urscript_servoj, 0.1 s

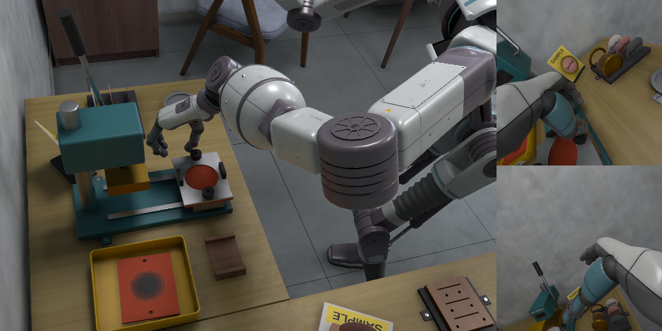R joints 60 29 -9 124 55 -64 63, 718 -92 430, 22 89 -41, 96 -12 25, 119, tips 21 -14 152, 30 130 154, 6 130 155. L joints 120 50 -115 118 -138 65 -89, 698 177 87, -1 0 -100, -99 -10 1, 39, tips 23 -33 152, 34 -93 155, 9 -93 154. Torso joints 455. Camera 620 1086 1017, -7 -68 -73, -100 1 9
servoj([1.0386, 0.5034, -0.1498, 2.1603, 0.9612, -1.1232, 1.1062]) # right
rq_move(0) # right
set_thumb([0.021, -0.014, 0.152]) # right
set_index([0.030, 0.130, 0.154]) # right
set_middle([0.006, 0.130, 0.155]) # right
servoj([2.0985, 0.8745, -2.0104, 2.0635, -2.4016, 1.1315, -1.5574]) # left
rq_move(171) # left
set_thumb([0.023, -0.033, 0.152]) # left
set_index([0.034, -0.093, 0.155]) # left
set_middle([0.009, -0.093, 0.154]) # left
set_torso([0.455])

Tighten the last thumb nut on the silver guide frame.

servoj([1.0404, 0.5022, -0.1519, 2.1608, 0.9584, -1.1245, 1.1080]) # right
servoj([2.0937, 0.8995, -2.0132, 2.1096, -2.4232, 1.1539, -1.5369]) # left
rq_move(145) # left
set_thumb([0.026, -0.021, 0.154]) # left
